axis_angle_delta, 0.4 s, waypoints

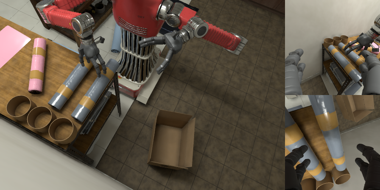R 558 5 961, 27 21 -94, 23 93 27, 111, tips 18 -63 147, 18 63 147, -18 63 147, -18 -63 147. L 459 261 1113, 78 -53 -33, -54 -84 9, 126, tips 18 74 147, 18 -74 147, -18 -74 147, -18 74 147. Camera 950 414 1851, -39 -13 -91, -45 89 7

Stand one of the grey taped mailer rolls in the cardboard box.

right position: 1.1 1.9 -2.7; rotation: -0.63 -0.41 0.65 15.0; gripper: 11.1; thumb: 0.0 0.0 0.0; index: 0.0 0.0 0.0; middle: 0.0 0.0 0.0; ring: 0.0 0.0 0.0
left position: 0.0 0.0 0.0; rotation: -0.13 -0.83 -0.54 0.1
